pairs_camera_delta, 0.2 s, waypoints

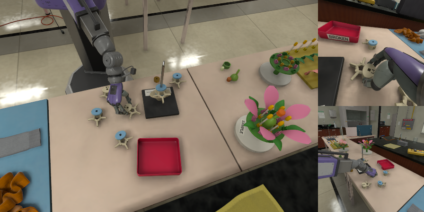R -153 12 856, 33 59 73, -33 80 -50, 40, tips 15 16 122, 24 71 123, 6 71 123, -8 29 64, -17 31 57. Base. Camera 1551, 6 -51 -86

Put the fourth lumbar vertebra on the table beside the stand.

position x=+0 y=+0 z=+0 rotation rx=+0.0 ry=+0.0 rz=+0.0 grip=-15 thumb thumb_x=+0 thumb_y=+10 thumb_z=-2 index index_x=-1 index_y=-6 index_z=-1 middle middle_x=+0 middle_y=-6 middle_z=-2 ring ring_x=-1 ring_y=+0 ring_z=-2 little little_x=+1 little_y=+0 little_z=+1 | base forward=+0 left=+0 turn_left=+0.0
